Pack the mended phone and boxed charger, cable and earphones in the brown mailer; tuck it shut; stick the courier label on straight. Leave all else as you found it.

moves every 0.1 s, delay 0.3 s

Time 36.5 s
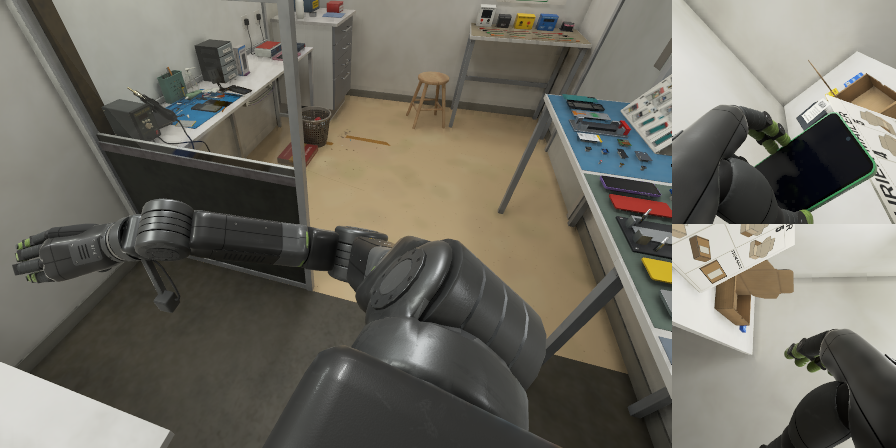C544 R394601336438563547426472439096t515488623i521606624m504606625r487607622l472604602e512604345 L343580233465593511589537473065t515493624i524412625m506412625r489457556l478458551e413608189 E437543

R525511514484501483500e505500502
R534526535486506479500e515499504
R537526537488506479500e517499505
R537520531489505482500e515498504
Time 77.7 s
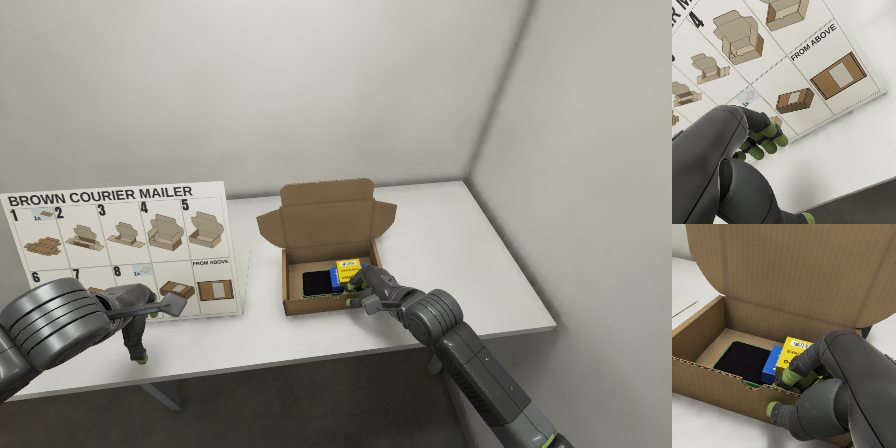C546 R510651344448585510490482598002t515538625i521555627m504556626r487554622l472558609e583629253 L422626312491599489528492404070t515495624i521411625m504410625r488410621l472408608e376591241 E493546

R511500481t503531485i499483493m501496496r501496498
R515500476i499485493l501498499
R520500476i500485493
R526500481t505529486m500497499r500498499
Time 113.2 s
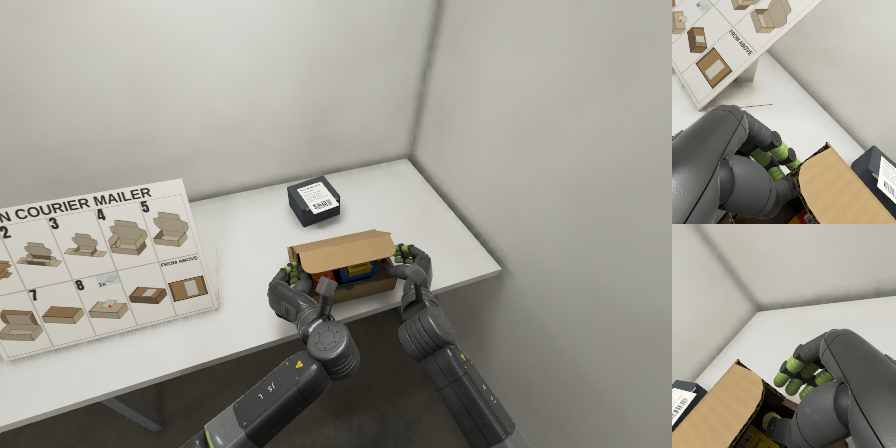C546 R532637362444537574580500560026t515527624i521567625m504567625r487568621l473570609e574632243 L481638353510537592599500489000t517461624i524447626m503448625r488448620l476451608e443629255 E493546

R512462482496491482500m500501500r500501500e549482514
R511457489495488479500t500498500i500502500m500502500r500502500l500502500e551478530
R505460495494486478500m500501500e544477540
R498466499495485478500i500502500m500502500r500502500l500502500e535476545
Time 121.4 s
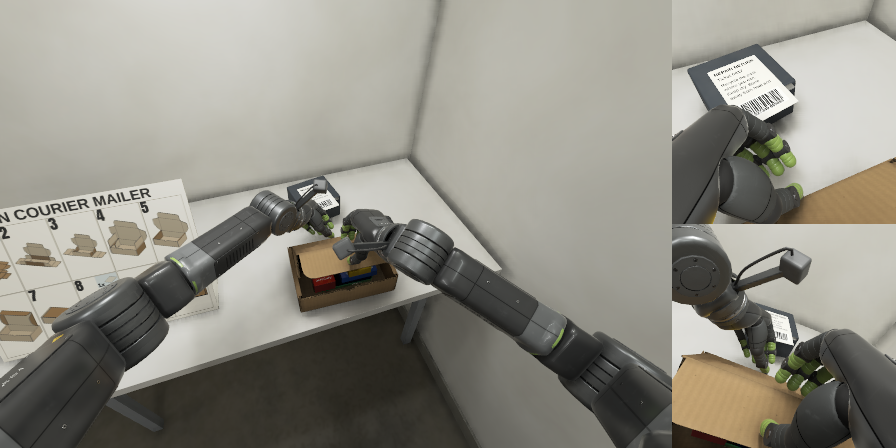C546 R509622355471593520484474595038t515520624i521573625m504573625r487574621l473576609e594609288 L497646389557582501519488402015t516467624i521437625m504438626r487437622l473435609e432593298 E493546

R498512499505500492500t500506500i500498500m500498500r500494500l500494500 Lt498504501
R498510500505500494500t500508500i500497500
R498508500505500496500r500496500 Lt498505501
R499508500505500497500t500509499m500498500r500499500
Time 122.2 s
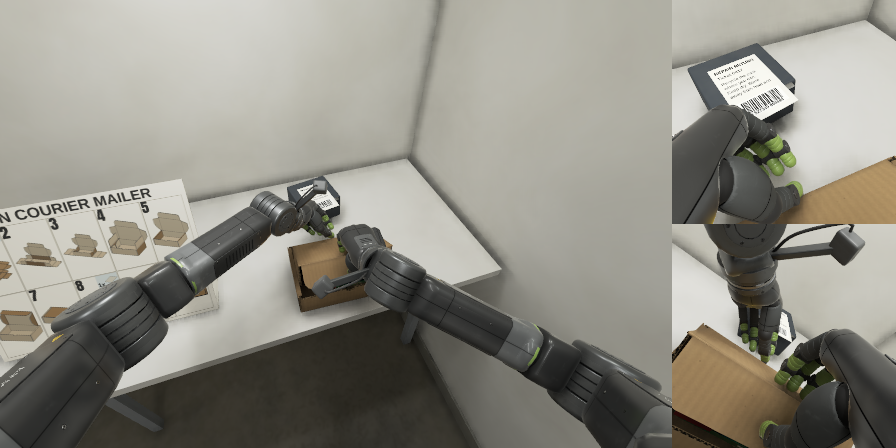C546 R508632356490594534475465590037t515519624i521570625m504572625r487569621l473570609e590613286 L497646389557582501519488402014t516466624i521437625m504438626r487437622l473435609e432593299 E493546

R499510502504500501500t500504499
R500512500505500501500t500504500m500501500
R501513498506500502500t500503500 Lt497508502
R501511497506500502500t500505500e504505489 Lt497509502
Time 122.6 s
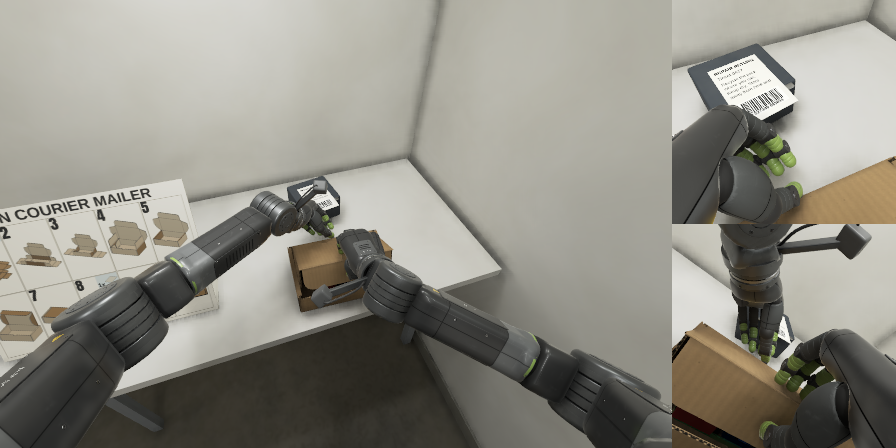C546 R508634357489592539476460588038t515518624i521571625m504572625r487569621l473570609e590614284 L497646389557582501519488402014t516467624i521437625m504438626r487437622l473435609e432593298 E493546

R501509497503500501500t500507499m500499500
R500507498499500500500t500509499i500499500 L500501498
R500504499i500498500m500498500 Lt496509501
Rt501511499 Lt496510501
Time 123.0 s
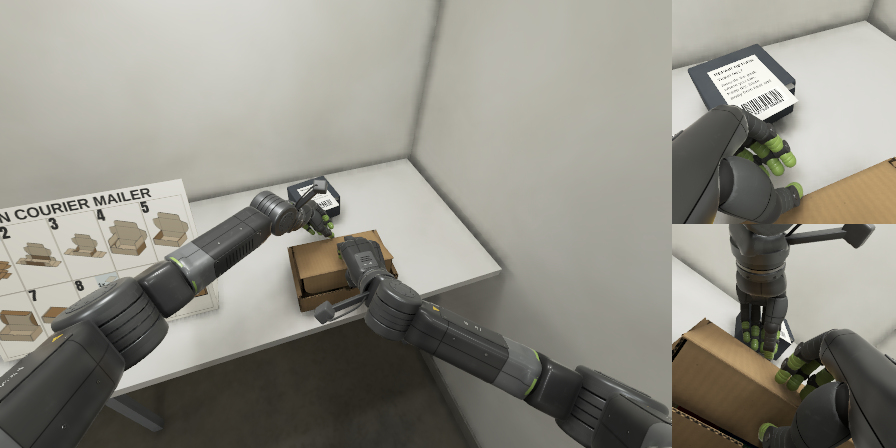C546 R508639356487588545476453585041t515517625i521572625m504573625r487569621l473570609e591616280 L497646389557582501519488402015t516467624i521437625m504438626r487437622l473435609e432593298 E493546

R500502500
hold
R500502500499501500500t500507499i500499500m500498500
R500502498497501499500t500502500m500499500 Lt496510502
R501502496494500498500t500499500i500501500m500501500r500501500
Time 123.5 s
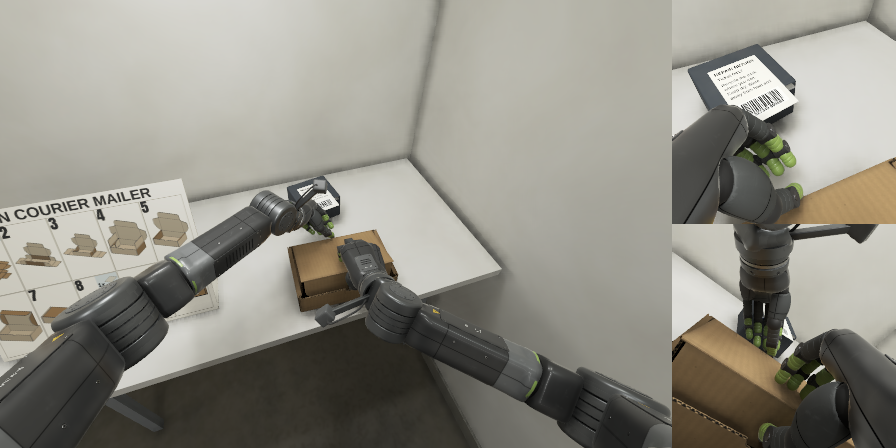C546 R508640355488589544476454585041t515517625i521572625m504573625r487569622l473570609e591617279 L497646389557582501519488402015t515468624i521437625m504438626r487437622l473435609e432593298 E493546

R501502495492500498500t500499500i500501500m500501500l500502500 Lt496510502
R502503493492500499500t500499500i500502500m500501500r500502500l500503500
R501507494t500498500i500502500m500502500r500503500l500503500
R501510495499500500500t500495500i500507500m500504500r500506500l500507500 Lt498506500
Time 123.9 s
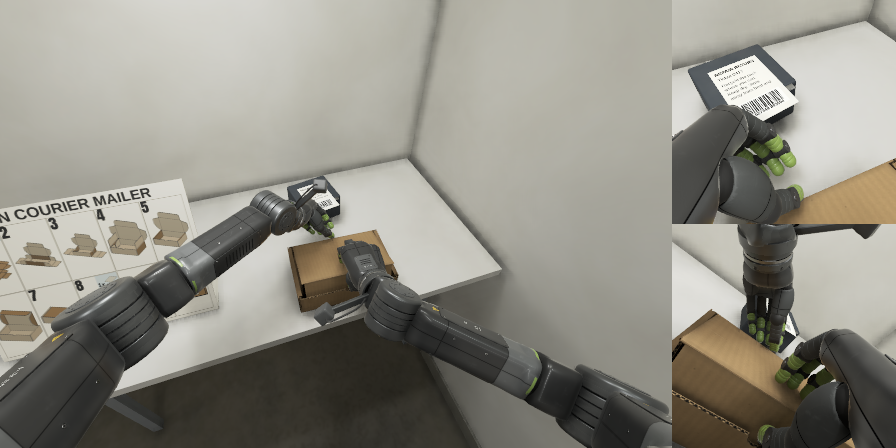C546 R509641354490592539476460588044t515515625i521573625m504576625r487570622l473571609e591616280 L497645389557582501519488402018t514471625i521437625m504438626r487437622l473435609e432593298 E493546

R500513496501500500500t500492500i500513500m500510500r500512500l500514500 Lt498504500
R500513497t500495500i500513500m500511500r500512500 Lt499503500
R500514497501500501500i500505500m500509500l500507500 Lt499503500
R500512498t500505500i500496500m500498501r500498500l500497500 L500501497t499502500
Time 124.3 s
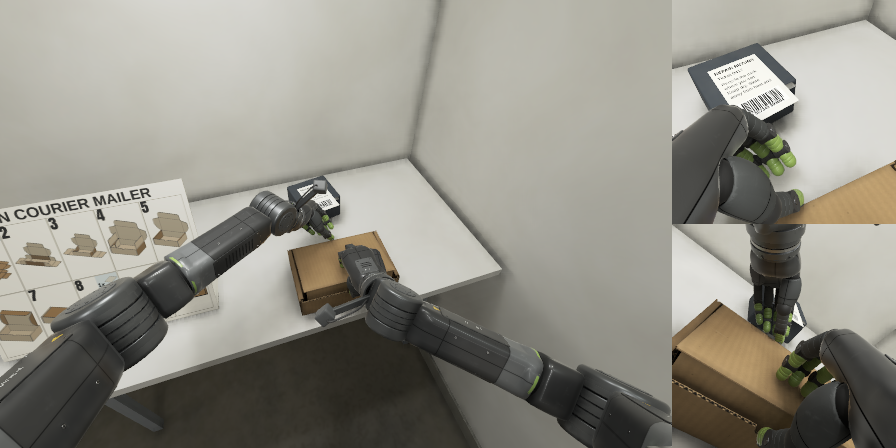C546 R509643352490593536475462589052t515512625i521578625m504579625r487575622l473577609e592616280 L497646389557582501519488402020t513473625i521437625m504438626r487437622l473435609e432593298 E493546

R499507500i500495500m500496501 L501502497t500502500
R499502504t500507500i500493500m500493501r500495500l499494500 L500502497t500502500
R498499505t500504500i500490500m500488500r500495500 L500502497t500502500
R498498505t500499500i500495500m500488500r500495500l500497500 L500502497
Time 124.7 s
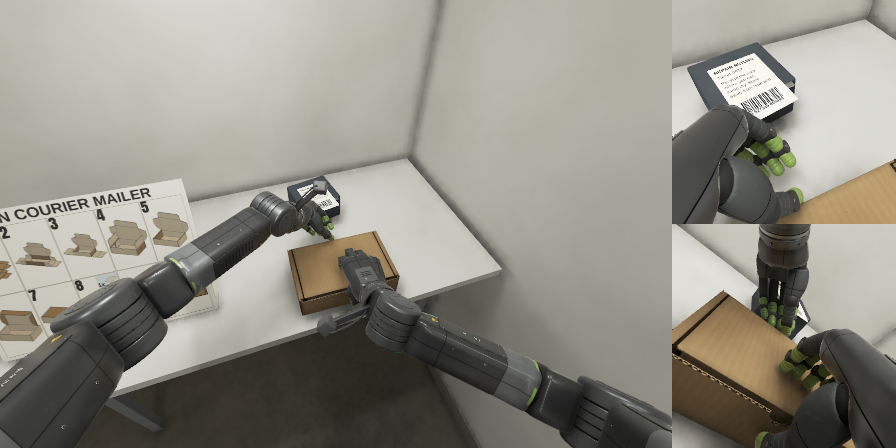C546 R509648352489592538475460589061t515511625i521585625m504588625r487583622l473584610e592618277 L497646389557582501519488402018t514471625i521437625m504438626r487437622l473435609e432593298 E493546

R499499504t500498500i500495500m500495500r500495500l500496500
Rt501504500i500498500m500499500r500501500l500500499 L500500499
R501498498t501518499i500493499m500497499r500499500l500498500e502498502 L500496502
R501494495t502530496i500488497m500494498e503497502 L499490505t499505502
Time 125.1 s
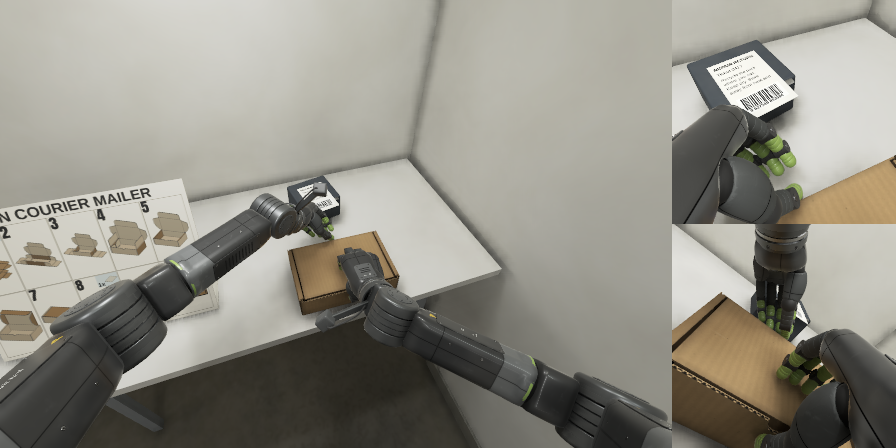C546 R508648354489592538475460588058t515506625i521577626m504580626r487576622l473579610e591618278 L497647388557582501519488402016t515468624i521437625m504438626r487437622l473435609e431594298 E493546

R500486496t502532495i500485497m500493498e503496504 L498482505
R499476499t501522495m500494499r500499500l500499500e502495507 L498478499500500501500t500506501i500498500m500497500r500497500l499497500
R499465501t499485502i500514503m500506502r500505500l500506500e501492512 L492472487501499503500t500504500
R499461503501500500500t498483504i500512503m500502502r500501500l500501500e500491515 L485470476502499506500t501499499r500498500
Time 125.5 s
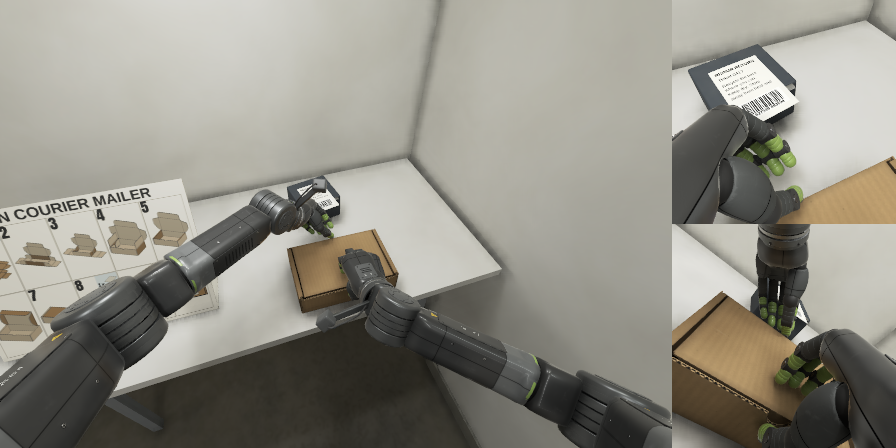C546 R509646352489592537476461589027t516528623i521566623m504574624r487575622l473577609e592617278 L497643390557582501519488402018t514471625i521437625m504438626r487437622l473435609e431592299 E493546

R496468518505498501500t499483503i500511501m500505501r500503500l500503500e499491516 L478477465503498509500t501502499i500495500m500495500r500495500l500495500
R492482534508495503500t500496500i500502500m500499500r500499500l500499500e497492516 L475485458504498510500t501500499i500497500m500498499r500498500l500498500
R490495544510494504500e494494513 L474490456504498511500t500506500i500493500m500493500r500493500l500494500
R491504548511493505500t500502500i500498500m500497500r500497500 L474490456503498511500t500502500i500497500m500497500r500498500l500498500
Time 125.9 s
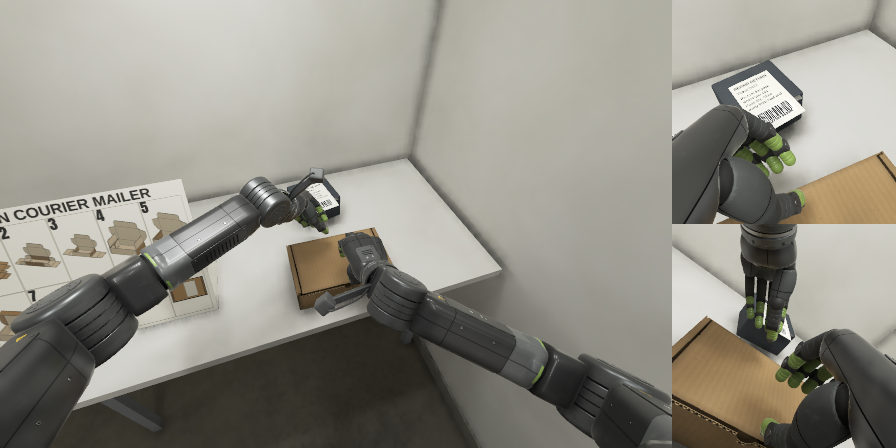C546 R508633354489591539475459588041t515520624i521575626m504576625r487577622l473579610e592614282 L493634383552586504521492403023t515473625i521435625m504435626r487434622l472432609e423590297 E493546

R491508550511493505500t500506500m500499500r500498500l500498500 L474490456503498511500t500507500i500493500m500493500r500493500l500493500
R490509551512493505500t500502500i500497500m500498500r500498500l500499500 L474491455503498512500t500502500i500498500m500498500r500498500l500498500
R490508550512493505500t500504500i500497500r500498500l500497500 L473490454503498512500t500507500i500493500m500493500r500493500l500493500e474494483
R491508546511493504500t501510498i500494499m500496499r500498500l500496500 L474490455503498512500t500503500i500498500m500498500r500498500l500498500e476493484
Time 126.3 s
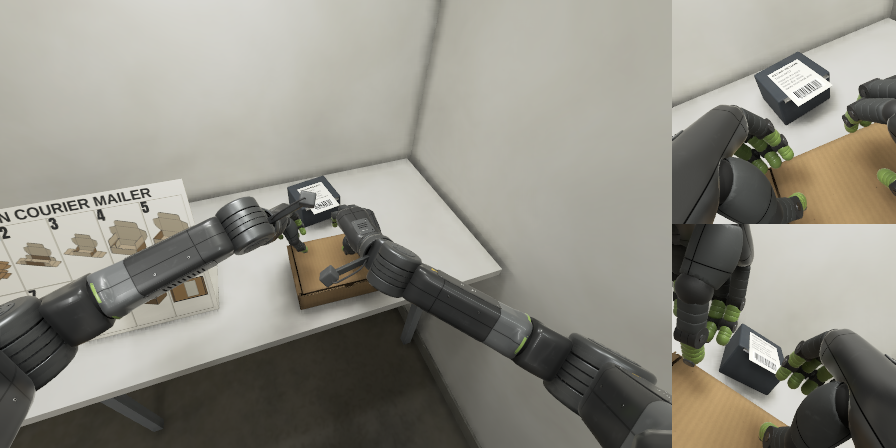C546 R504632377478583551470444577041t515519624i521575625m504575625r487575622l473579610e588611290 L480629363535593512526502403035t515478624i521428625m504428625r487428622l472426609e404591287 E493546

R493507537509495504500t500501500i500499500m500499500r500498500l500497500 L474490456503498511500t500507500i500493500m500493500r500493500l500493500e478494483
R495505525507496503500m500499500 L476492458503498511500t500502500i500498500m500498500r500498500l500498500e481495484
R497502511 L481493467502498509500t500507500i500494500m500494500r500494500l500494500
R499500503 L487495476501499506500t500510500i500490500m500491500r500490500l501494500
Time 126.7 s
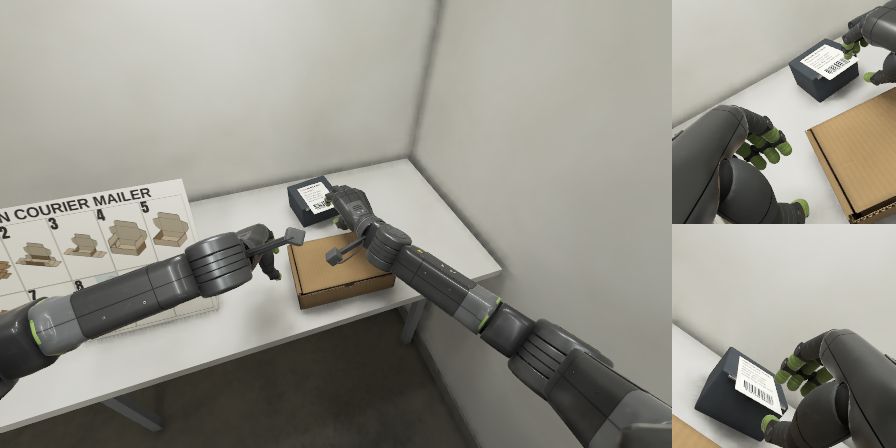C546 R500635396469574560467433566030t516526624i521570625m504572625r487573622l473575610e579612294 L470625346520596517528511405045t515483624i521423625m504423625r487423622l472421609e396589281 E493546

L494497488500499503500i500491500m500491500l501494500
hold
Ll500497499
L500499499l499498499
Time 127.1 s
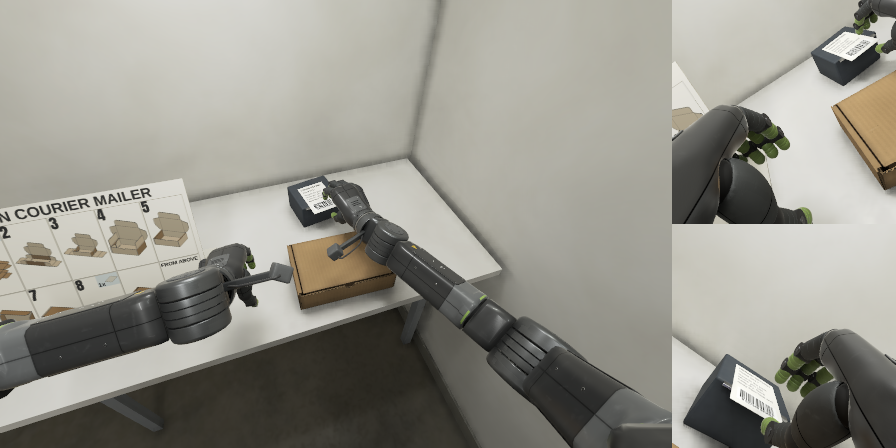C546 R499635401466571562466429562035t515522624i521572625m504572625r487572622l473575610e573613295 L462623334510597521528517406064t515492624i521413625m504414625r487413622l473412609e390587276 E493546

hold
hold
R501498498
R502498497
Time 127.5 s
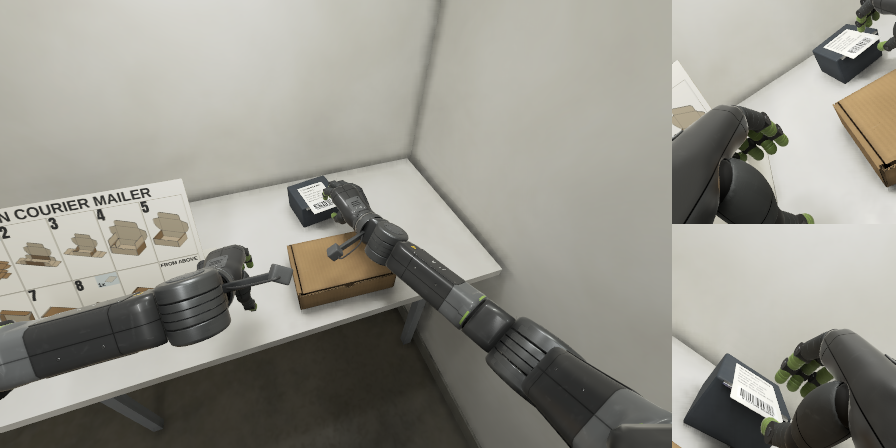C546 R499636401466571562467429562035t515522624i521572625m504572625r487572622l473575610e572613295 L462623334509598520529517406070t515496624i521411625m504411625r487410622l473411609e389587275 E493546

hold
hold
hold
R499505501
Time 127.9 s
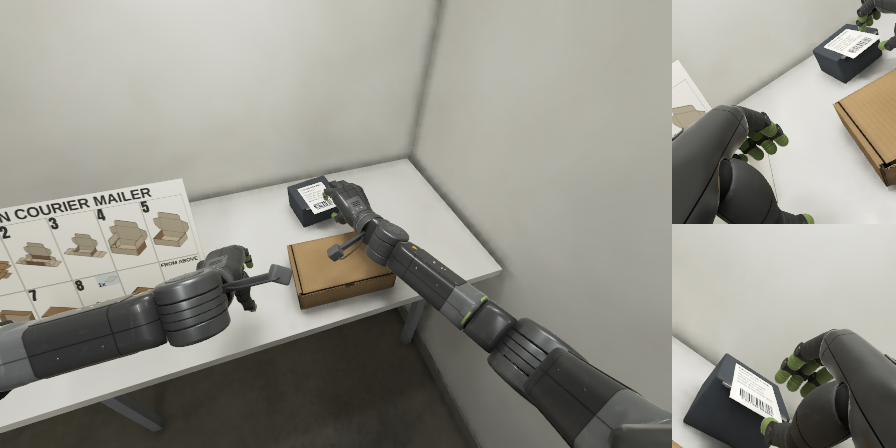C546 R499635400467571562467429562035t515522624i521572625m504572625r487572622l473575610e573613295 L462623334509598520529517406070t515496624i521411625m504411625r487410622l473412610e389587275 E493546

R497511504499500500500
R496515508
R494514511499500499500
R493510511
R493503512
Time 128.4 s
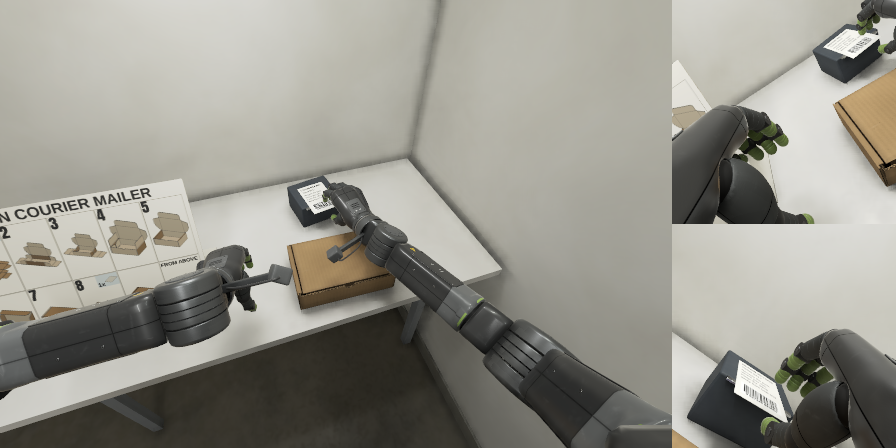C546 R498639402467571562466430563035t515522624i521572625m504572625r487572622l473575610e568614295 L462623334509598520529517406070t515496624i521411625m504411625r487410622l473412610e389587275 E493546

R495500511
R496499508
R498498505
hold
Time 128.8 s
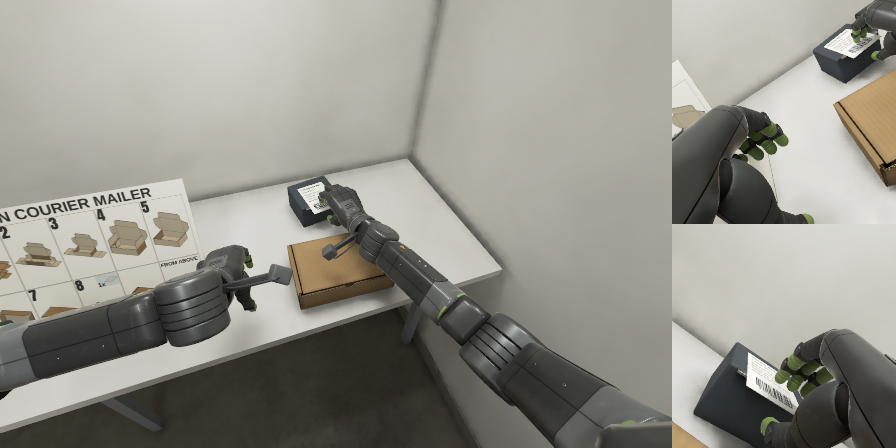C546 R496643406467572561466431563035t515522624i521572625m504572625r487572622l473575610e562613297 L462623334509598520529517406070t515496624i521411625m504411625r487410622l473412610e390587275 E493546

hold
Rt500502500i500497500m500498500r500497500l500498500
Rt500505500i500495500m500495500r500494500l500496500
Ri500495500
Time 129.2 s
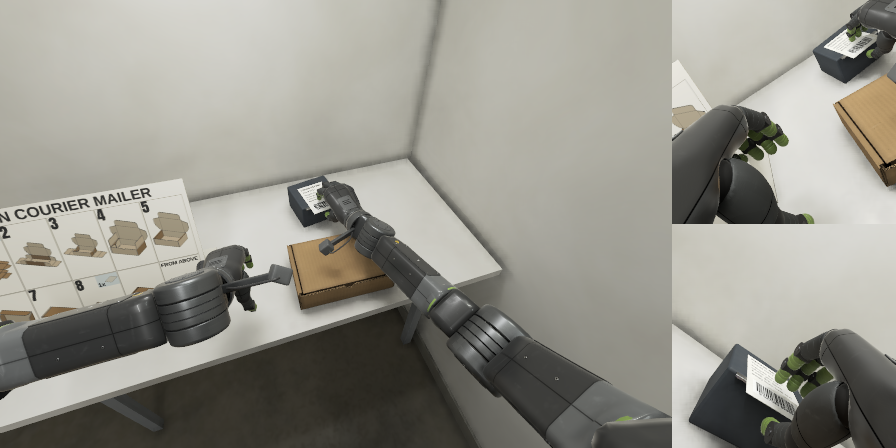C546 R494643409467572561466431563035t515522624i521572625m504572625r487572622l473574610e558611299 L462623334509598520529517406070t515496624i521411625m504411625r487410622l473412610e390587275 E493546

Rt500504500i500495500m500495500r500494500l500496500
Rt500504500i500495500m500495500r500494500l500495500
Rt500504500i500495500m500495500r500494500l500495500
Rt500504500i500494500m500495500r500494500l500495500
Rt500504500i500494500m500495500r500494500l500494500
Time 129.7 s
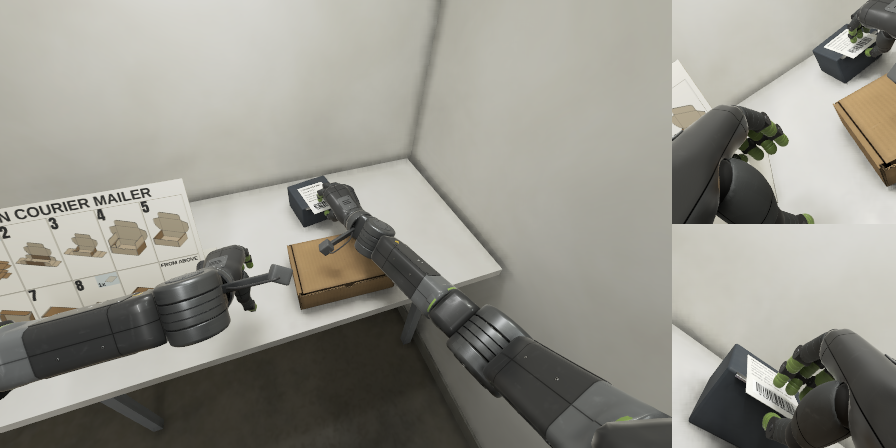C546 R494643409467572561466431563025t515527624i521566626m504567625r487566622l473570610e558611299 L462623334509598520529517406070t515496624i521411625m504411625r487410622l473412610e389587275 E493546

Rt500504500i500494500m500495500r500494500l500494500
Rt500504500i500494500m500495500r500494500l500494500
Rt500504500i500494500m500495500r500495500l500494500
Rt500505500i500498500m500495500l500494500
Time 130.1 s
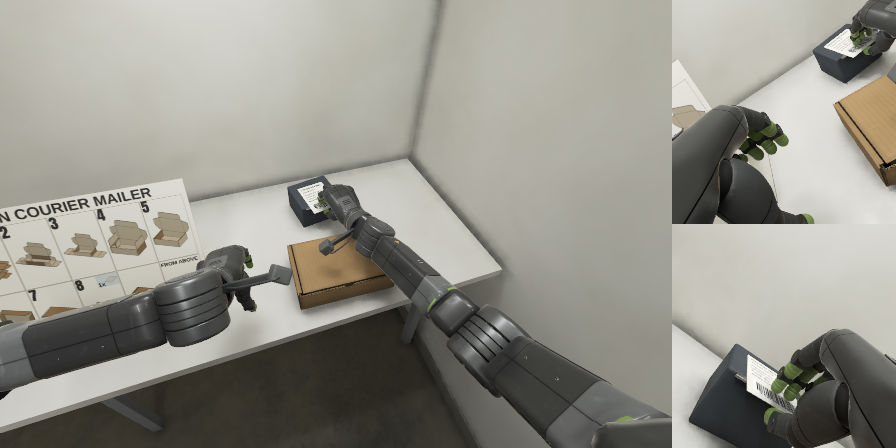C546 R494643409467572561466431563013t515532624i521559626m504560625r487558622l473563610e558611299 L462623334509598520529517406070t515496624i521411625m504411625r487410622l473412610e389587275 E493546

Rt500506500m500499500
R501497499t500507498i500495498m500498499r500496499l500494499 L501499500
R501493499t501509497i500493498m500497498r500498499
R502489498r501497499
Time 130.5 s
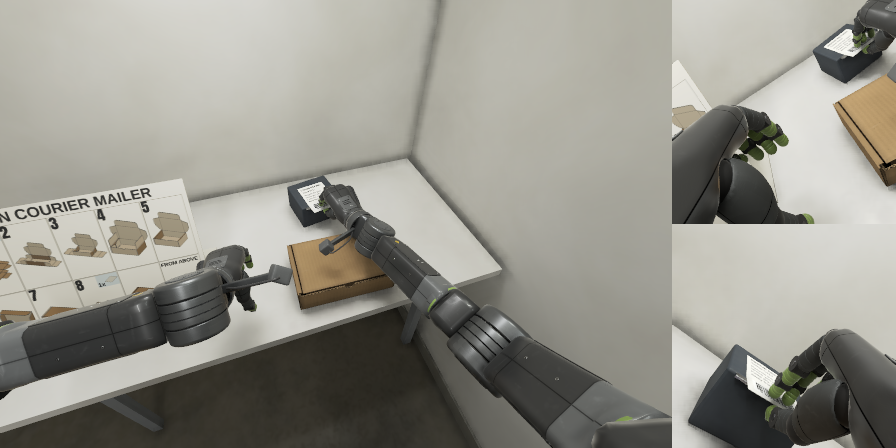C546 R494643409467572561466431563006t515534625i521555626m504555626r487552622l473556610e558611299 L462623334509598520529517406070t515496624i521411625m504411625r487410622l473412610e389587275 E493546

R503484496t501508498i499491498m500496499r501496498l500498500
R504478493t501508497i499491497r501498499
R504473492t501509497i499492497
R505470491t501511496i499492497m501497499
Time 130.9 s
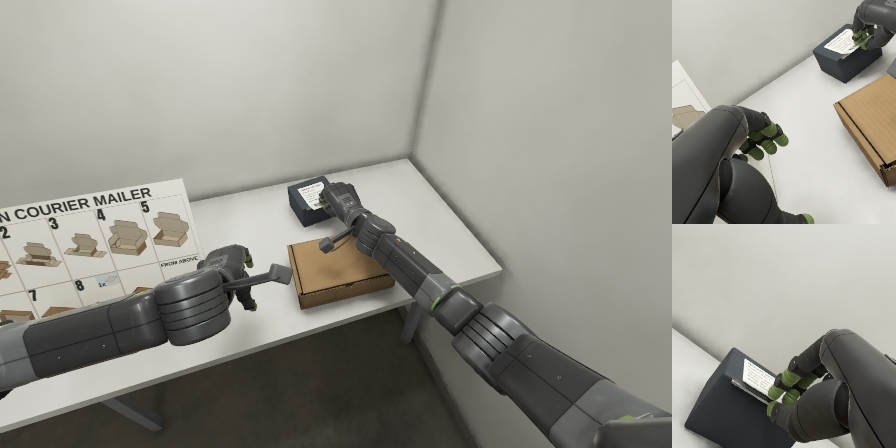C547 R495640408467572561466431563000t515539624i521552626m504553625r487550622l473550609e563610300 L462623334509598520529517406070t515496624i521411625m504411625r487410622l473412610e390587275 E493546

R505467489t501512496e529484508
R507468483501500501500i499491497m500496498e530488502
R510471475502502501500m500496498
R513483464504504502500
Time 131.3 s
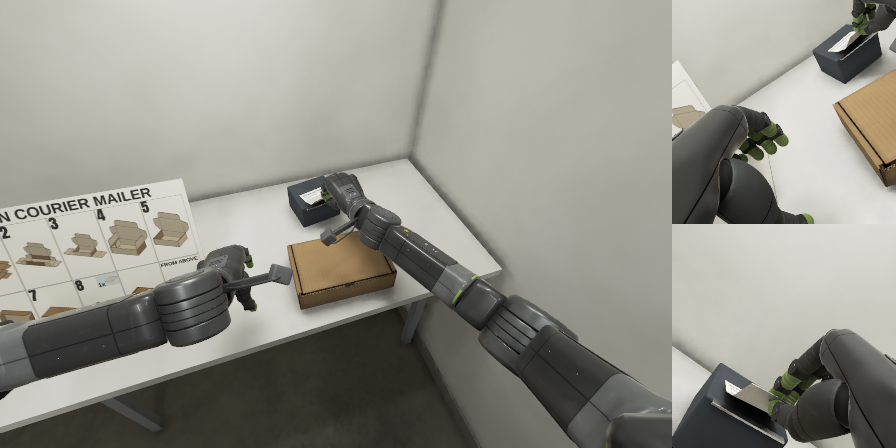C546 R496630406467572561466431563000t515540624i521550625m504552625r488548621l473549609e571607302 L462623334509598520529517406070t515496624i521411625m504411625r487410622l473412610e389587276 E493546

R515494455506506502500
R516502450507508503500e511534452
R517503449508508503500
R517504450508508503500
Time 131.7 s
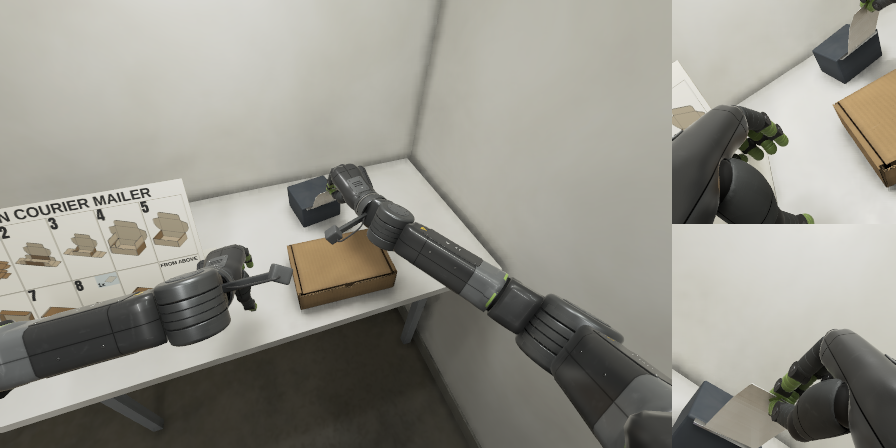C547 R500619396468569564469428562000t515540624i520550625m504552625r488549621l473549609e583607298 L462623334509598520529517406070t515496624i521411625m504411625r487410622l473412610e389587275 E493546

R516504453507508503500
R512503463506507502500e500517457
R508502475504505501500e500510471
R504501488
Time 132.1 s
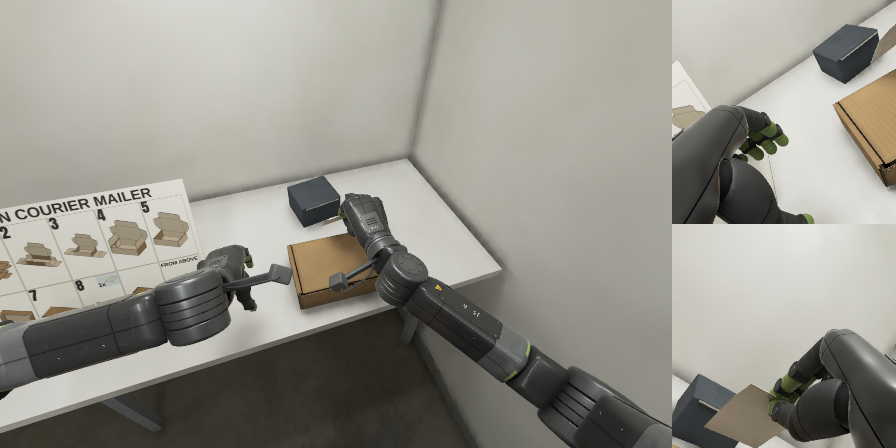C546 R507620375473561574479421557000t515540624i520550625m504552625r488549621l473549609e587620277 L462623334509598520529517406070t515496624i521411625m504411625r487410622l473412610e389587276 E493546

R502501496
hold
hold
hold
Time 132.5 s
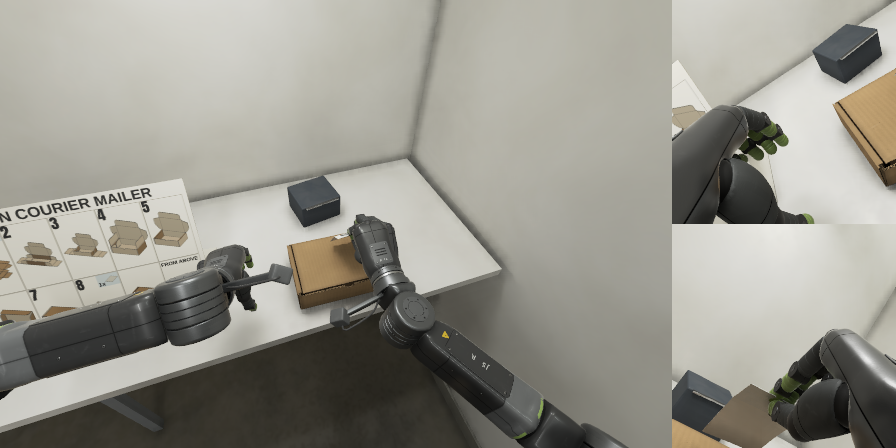C546 R511621364477556580485417554000t515540624i520550625m504552625r488549621l473549609e587625264 L462623334509598520529517406070t515496624i521411625m504411625r487410622l473412610e389587276 E493546

hold
R500500500
hold
hold
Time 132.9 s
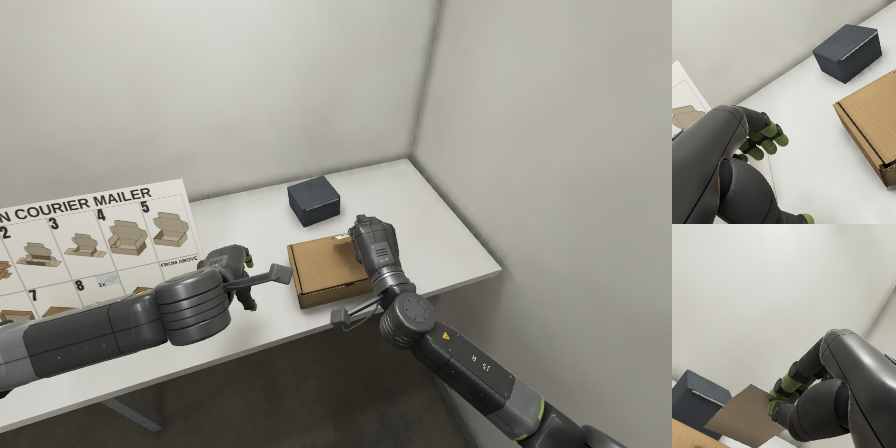C546 R511621364477556580485417554000t515540624i520550625m504552625r488549621l473549609e587625263 L462623334509598520529517406070t515496624i521411625m504411625r487410622l473412610e389587276 E493546

R500499500t502512496i500492497m500495497
hold
hold
R497504503500501502500
